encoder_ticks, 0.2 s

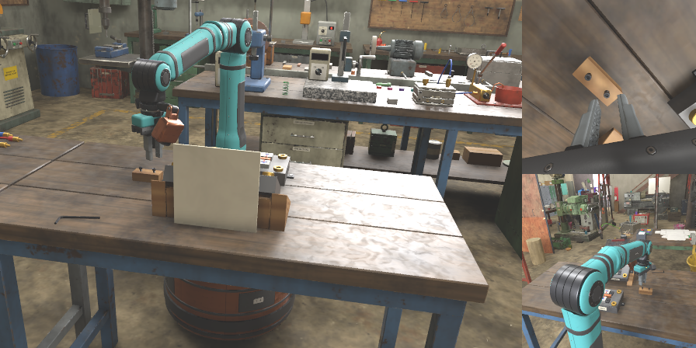R joints 0 -5 107 0 78 -71, 600 -3 79, 0 0 -100, -95 33 0, 24. Base. Camera 1677 691 524, -88 -30 -36, -34 94 5
2052,1989,3269,2049,2934,1237,24,0,0,2048

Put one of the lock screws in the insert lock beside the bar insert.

2055,1992,3276,2048,2920,1238,24,0,0,2048
